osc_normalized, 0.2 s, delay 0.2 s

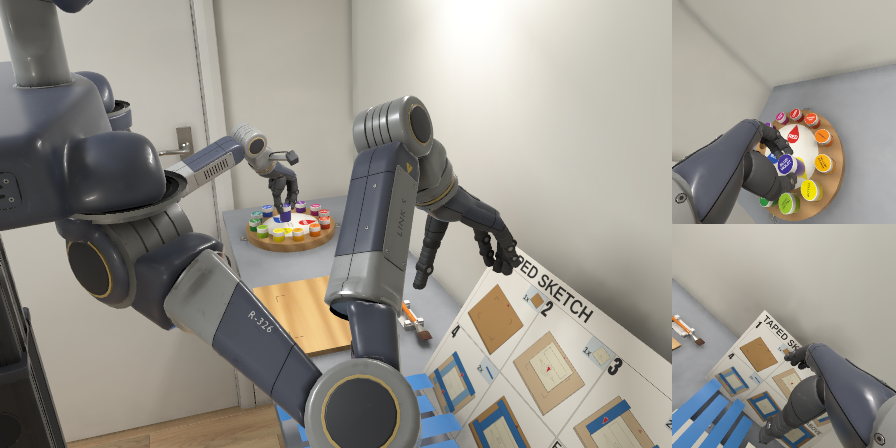R 474 -256 304, 0 0 -100, 100 -1 0, 96, tips 15 -12 123, 21 106 124, 4 106 125, -13 107 122, -28 104 102. L 518 512 108, 0 0 -100, -81 -58 0, 23, tips 14 -26 124, 24 -63 126, 6 -64 125, -10 -42 56, -22 -42 51. Base. Camera 47 -776 673, 39 82 -41, 90 -44 -2

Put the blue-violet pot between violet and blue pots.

[0.000, 0.000, 0.000, 0.000, 0.000, 0.000, -1.00, 0.000, 0.000, 0.000, 0.000, 0.000, 0.000, 0.000, 0.000, 0.000, 0.000, 0.000, 0.000, 0.000, 0.000, 0.000, 0.087, 0.273, -0.038, -0.002, 0.000, 0.120, 0.83, 0.000, 0.000, 0.000, 0.000, 0.000, 0.000, 0.000, 0.000, 0.000, 0.000, 0.000, 0.000, 0.000, 0.000, 0.000, 0.000, 0.000, 0.000]
